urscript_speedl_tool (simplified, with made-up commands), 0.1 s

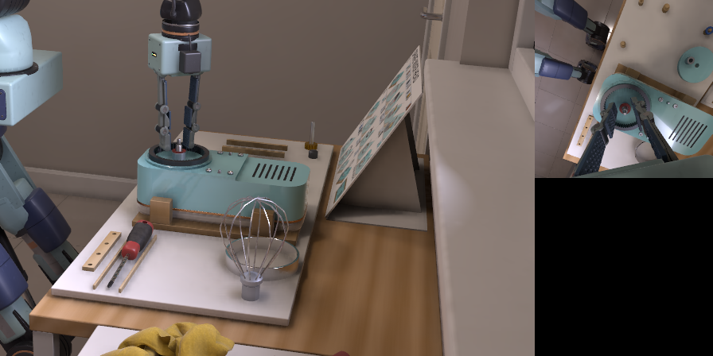R -131 486 1465, -1 100 0, 86 0 52, 33. Base. Camera 1366, 2 35 93, 100 -6 0

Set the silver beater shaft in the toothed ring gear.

speedl(in_tool([0.021, 0.048, -0.105, 0.00, 0.00, 0.00]), a=5)
rq_move(194)
set_base([0.000, 0.000, 0.00])
